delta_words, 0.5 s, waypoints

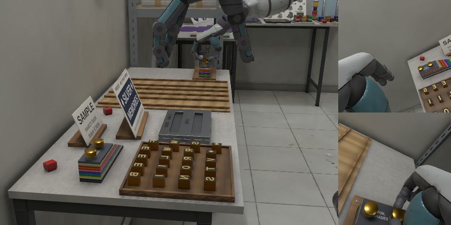R 157 349 1639, -1 100 -2, -92 -1 38, 8, tips 24 36 133, 27 75 136, 9 54 85. L 62 124 644, 0 100 0, 100 0 5, 119, tips 22 14 152, 30 -130 154, 6 -130 154. Base. Camera 415, 0 34 94, 100 0 0

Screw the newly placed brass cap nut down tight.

R right 2 down 1 near 1 cw 31 tipright 1 close 3t500501499i500499499m500500498 L right 0 tipaway 0 B500500500
